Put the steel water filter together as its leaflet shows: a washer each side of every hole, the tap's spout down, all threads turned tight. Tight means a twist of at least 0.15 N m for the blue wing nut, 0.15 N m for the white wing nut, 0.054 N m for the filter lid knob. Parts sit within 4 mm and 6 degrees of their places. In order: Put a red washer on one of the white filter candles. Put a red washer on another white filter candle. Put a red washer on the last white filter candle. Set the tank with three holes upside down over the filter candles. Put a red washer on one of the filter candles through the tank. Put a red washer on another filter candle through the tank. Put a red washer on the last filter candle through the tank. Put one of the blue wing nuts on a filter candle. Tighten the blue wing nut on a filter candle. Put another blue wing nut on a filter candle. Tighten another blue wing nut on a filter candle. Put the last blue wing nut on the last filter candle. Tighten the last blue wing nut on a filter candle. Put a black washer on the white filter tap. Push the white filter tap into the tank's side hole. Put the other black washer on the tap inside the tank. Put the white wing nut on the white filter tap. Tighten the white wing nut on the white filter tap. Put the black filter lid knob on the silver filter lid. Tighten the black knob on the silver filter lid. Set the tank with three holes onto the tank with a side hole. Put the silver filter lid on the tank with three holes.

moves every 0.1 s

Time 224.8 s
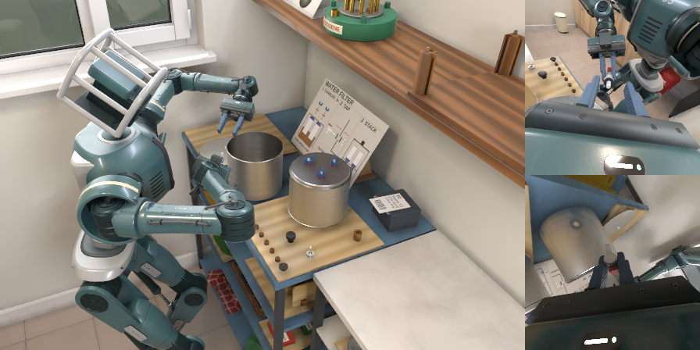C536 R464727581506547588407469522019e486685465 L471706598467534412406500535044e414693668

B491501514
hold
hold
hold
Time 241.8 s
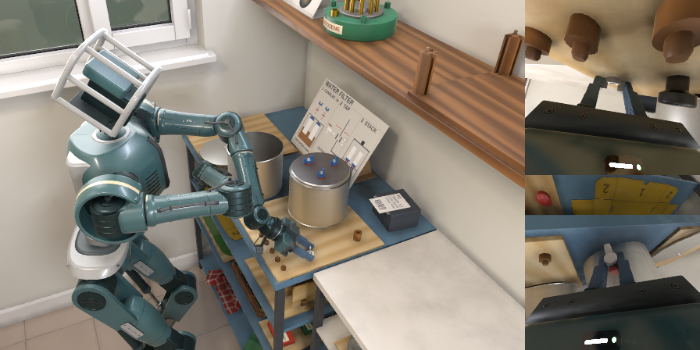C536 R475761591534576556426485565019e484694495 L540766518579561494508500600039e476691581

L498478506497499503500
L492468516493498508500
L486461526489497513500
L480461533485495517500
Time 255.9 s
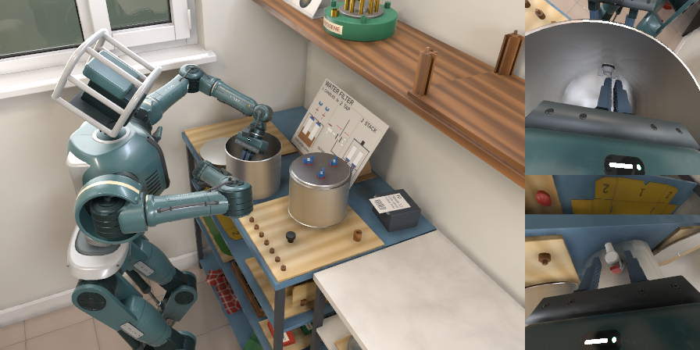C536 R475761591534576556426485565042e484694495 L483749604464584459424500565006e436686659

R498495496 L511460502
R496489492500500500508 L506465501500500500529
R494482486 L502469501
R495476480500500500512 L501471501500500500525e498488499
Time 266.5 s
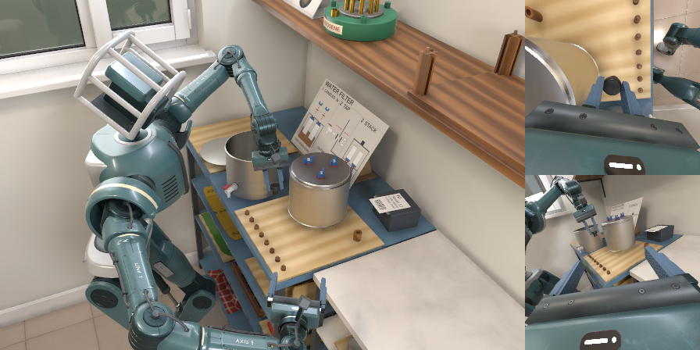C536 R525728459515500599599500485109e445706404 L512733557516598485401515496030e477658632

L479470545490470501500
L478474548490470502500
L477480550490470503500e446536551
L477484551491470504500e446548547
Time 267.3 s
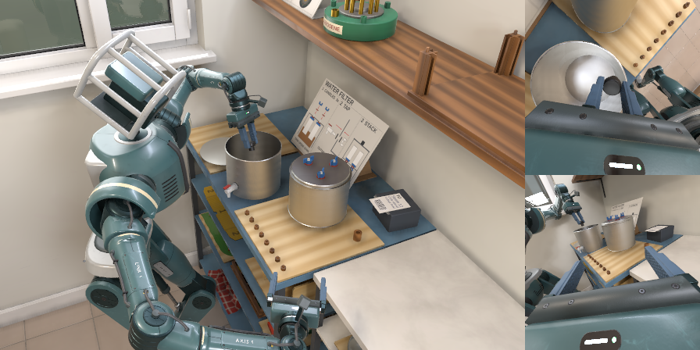C536 R525727459515500599599500485109e445705405 L492719598525594475438496422030e432690667

L474501556495473509500
L474501556495473509500
L473501556496472510500e461531493
L473501556497472511500e462515493
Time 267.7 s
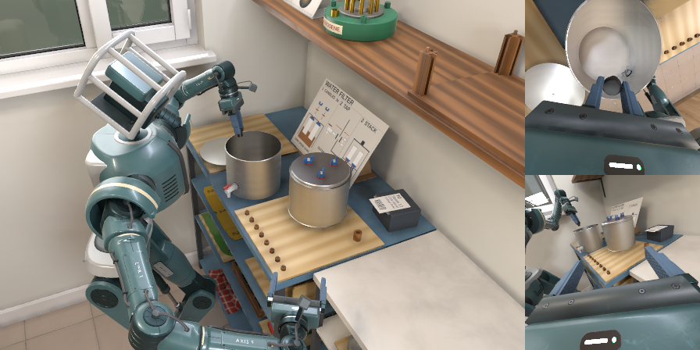C536 R525728459515500599599500485109e445705404 L481719620524594476474483405030e415710665

L472502557499472511500e462503493
L472504557500471511500e461496493
L472509556501468512500e461488492
L473515554502466513500e461481491
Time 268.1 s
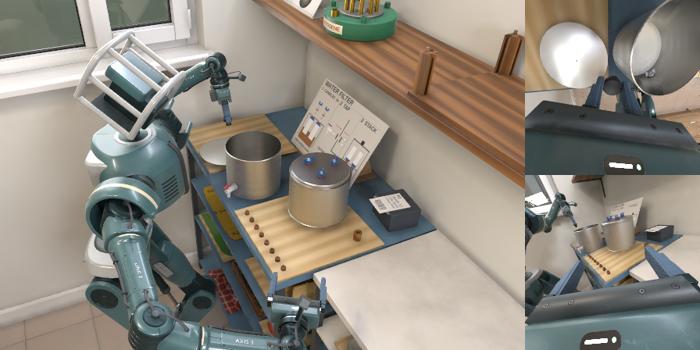C536 R525727459515500599599500485109e445706404 L469721646516597484525480405030e399710662

L476527548504464513500e462472490
L480540539505463513500e468466491
L487550524506466511500e478473493
L493554511507470509500e491486497
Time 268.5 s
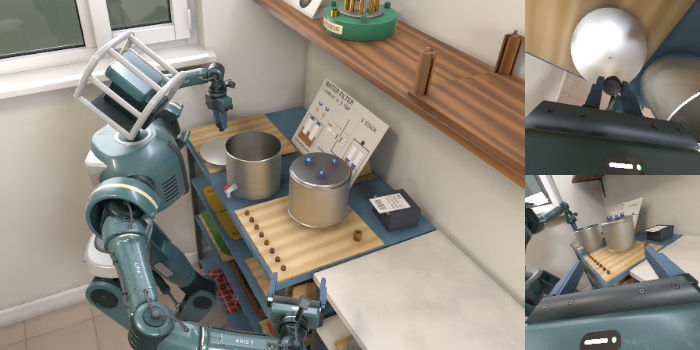C536 R525727459515500599599500485109e445706404 L462739659504600496570494429030e386698658

L497545504505479505500
L499531501503487503500
L499515500
L500505500
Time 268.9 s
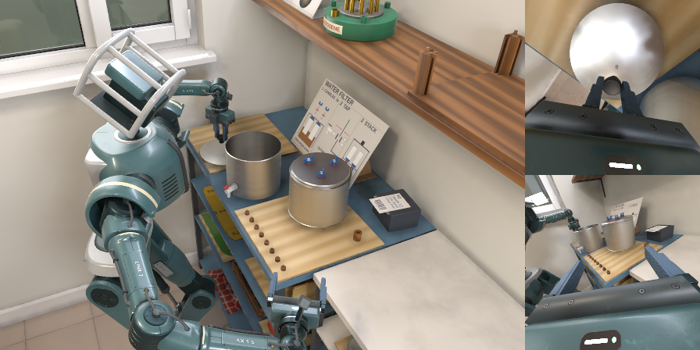C536 R525728459515500599599500485109e445705405 L462751660500600500581500442030e386696658

hold
hold
L504504503502500503500
L507508507504500505500
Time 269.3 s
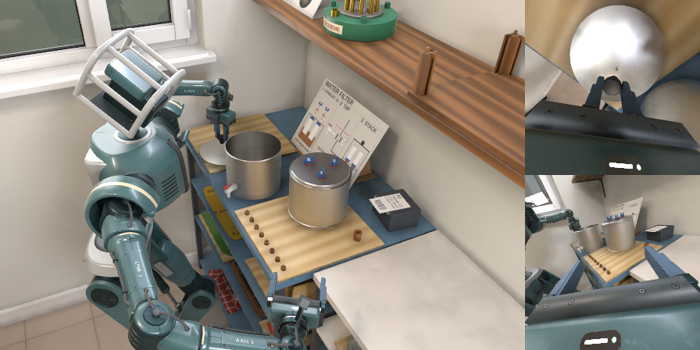C536 R525727459515500599599500485109e445705405 L462751660499600501581501442030e387696659

L509511508505500506500
L509510507505500506500
L505508504503500504500
L501506500
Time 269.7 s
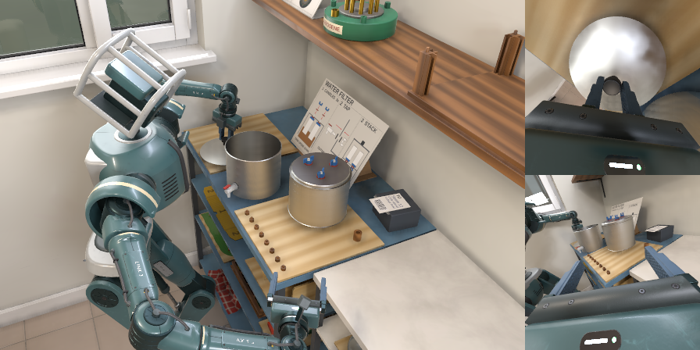C536 R525728459515500599599500485109e445705405 L466755663491599507581511442030e395694662

L499505498
L499505498500501500500
L500504499500508500500
L500503500500516500500e497503499
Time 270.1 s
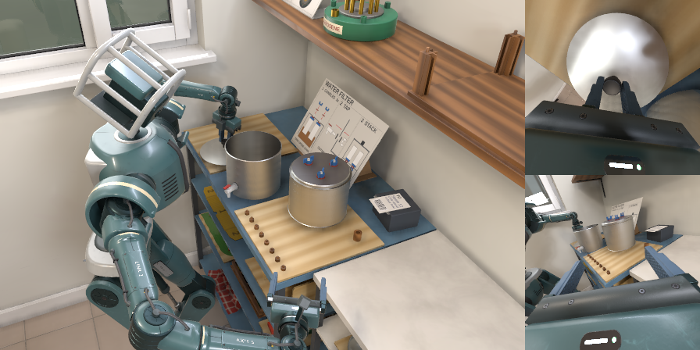C536 R525728459515500599599500485109e445705405 L466758662492599508576511436030e395694662

L500502500500520500500
L500501500500519500500
L500500500500512500500
hold
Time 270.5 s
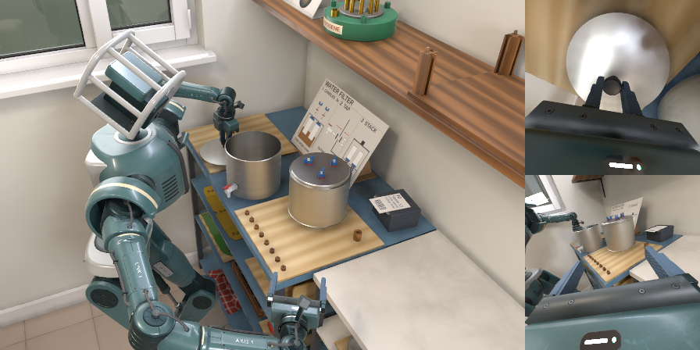C536 R525727459515500599599500485109e445705404 L465758662494599510561511422030e394694662

hold
L500504500
L500506500500504500500
L500505500499524501500
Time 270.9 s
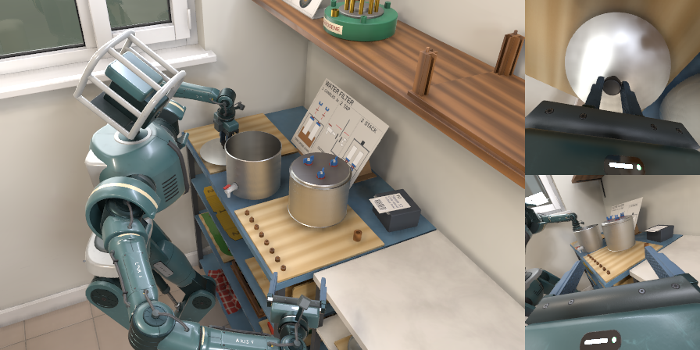C536 R525727459515500599599500485109e445705404 L465759662494599510556511418030e394694662

L500502500499542501510e492499497
L500502500500533500500
L500502500500514500500
hold
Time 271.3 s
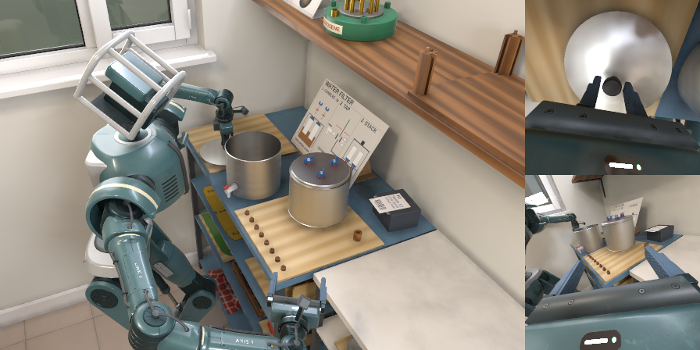C536 R525727459515500599599500485109e445706404 L465760662498599511522512403040e392693661

L500500500499496500500
L500500500498475499500
L500499500497453498500e503506501
L500499500497442497500
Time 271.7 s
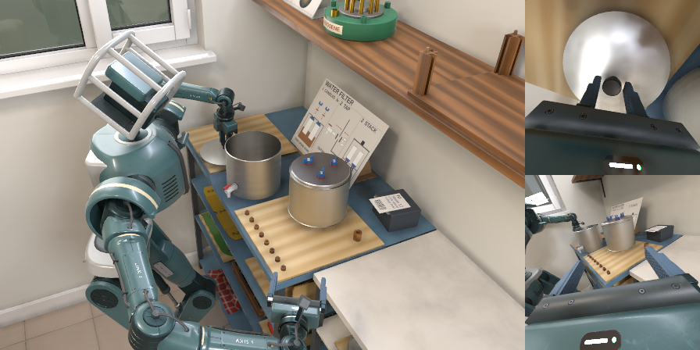C536 R525727459515500599599500485109e445706404 L466760662496600506562508422040e393694661

L500500500497439496500
L499500500498439495500e493505497
L499499500499439494500
L500499500500439496500e494506497
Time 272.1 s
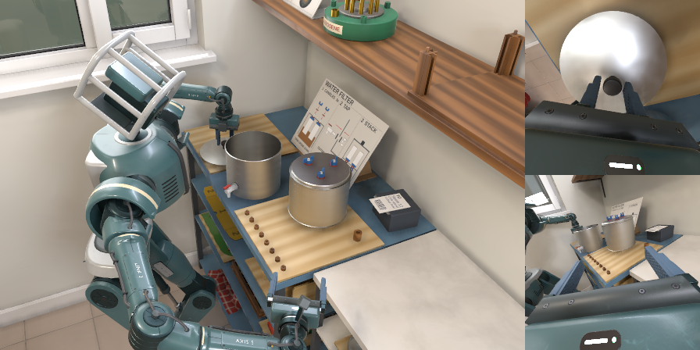C536 R525728459515500599599500485109e445706404 L465759662500600500600500498040e391696660

L500500500501439498500
L500501500501439500500e500504500
L500500500501439500500
L501500500501439499500e501504500
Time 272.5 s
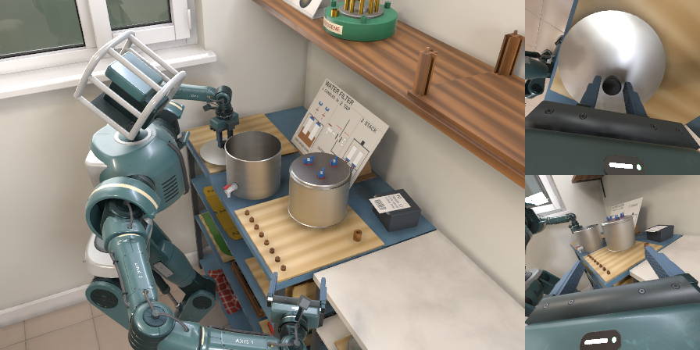C536 R525727459515500599599500485109e445706404 L465759662500600500573500568040e390698660

L500500500500443499482
L500500500500464499500
L500500500500486500500
L500500500
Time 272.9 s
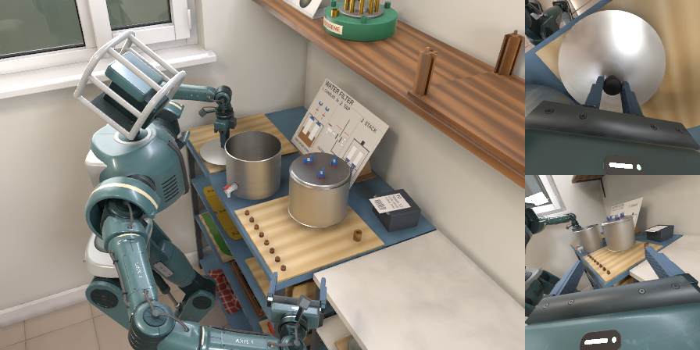C536 R525727459515500599599500485109e445706404 L465759662500600500527500596031e390698660

L500500500500504500500
L500501500500525500500e498502499
L500502500500547501500
L500502500499559501500e502497501
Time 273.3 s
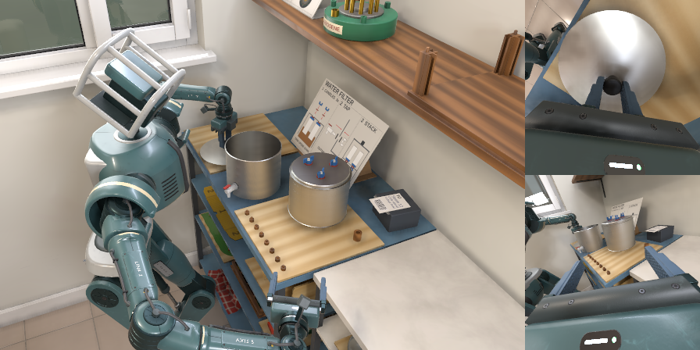C536 R525727459515500599599500485109e445705405 L465759662500600500558500582031e390698660

L500503500499561501500
L500503500499562501500e499500500
L500503500499562501500
L500503500499562502500e501498501
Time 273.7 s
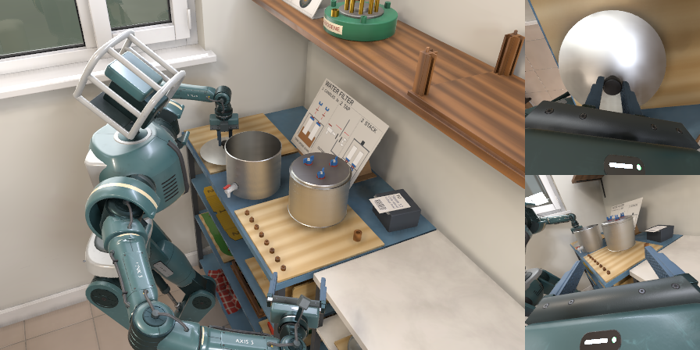C536 R525727459515500599599500485109e445705405 L465759662501600500600499507031e390697660

L499503500499561502500
L499503500499561502500e502496501
L500503500499562501500e502497501
L500503500499562501500
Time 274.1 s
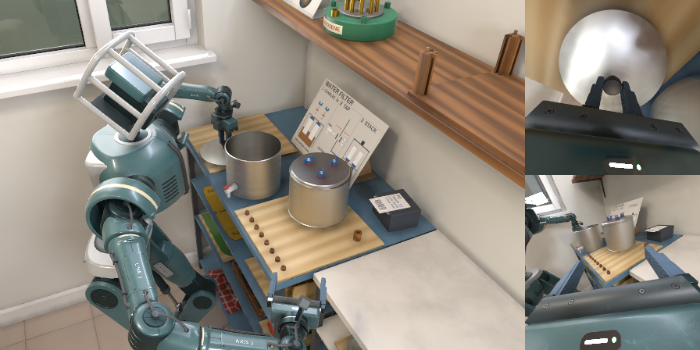C536 R525728459515500599599500485109e445706404 L466760662500600500559500420031e390695660

Re500500500 L499503500500562501500e501498500
L499503500500562501500
L499503500499561502500e502497501
L499503500499561502500
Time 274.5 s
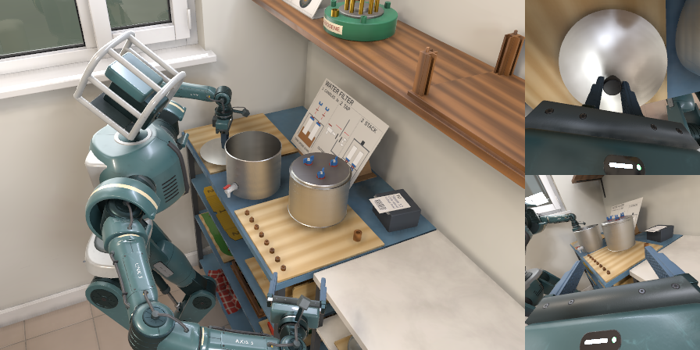C536 R525728459515500599599500485109e445706404 L466760662500600500475500403031e391694660

L499503500499562501500e501500499
L499503500499562501500
L499503501499562502500e501500500
L499503501499562502500
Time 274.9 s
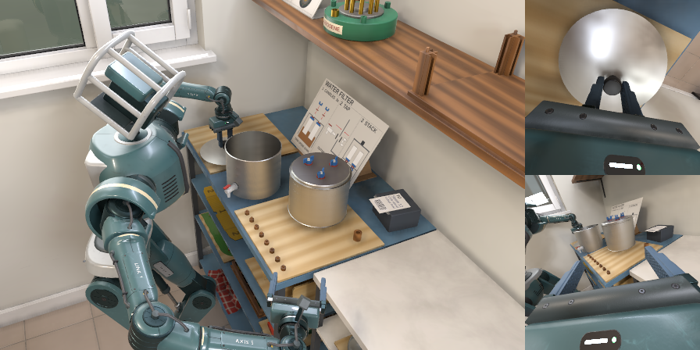C536 R525727459515500599599500485109e445706404 L466760662501600501414501449031e390693660

L499503501499562502500e502498501
L499503501499561502500
L500503501499561502500e502499502
L500503501500562502500
